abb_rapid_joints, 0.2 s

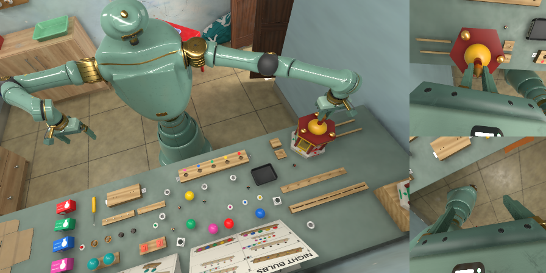R joints 132 76 -110 132 -113 117 -164, 337 -319 309, -1 0 -100, 0 -100 0, 110. L joints 76 71 -39 34 104 -126 2, 377 743 247, 0 0 -100, 1 -100 0, 19. Torso joints 337. Base. Camera 858 261 1042, -51 -4 -86, 11 99 -11
T_ROB_R: MoveAbsJ [131.8,76.4,-110.3,132.0,-113.5,116.7,-164.3], vmax, fine, tool0;
T_ROB_R: g_MoveTo 110.0;
T_ROB_L: MoveAbsJ [76.4,70.5,-39.1,33.6,103.8,-125.8,1.8], vmax, fine, tool0;
T_ROB_L: g_MoveTo 19.5;
Set_torso [337.0];
Set_base [0.0,0.0,0.0];

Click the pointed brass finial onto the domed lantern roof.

T_ROB_L: MoveAbsJ [75.6,70.4,-39.1,33.4,103.6,-124.7,1.1], vmax, fine, tool0;
T_ROB_L: g_MoveTo 0.0;
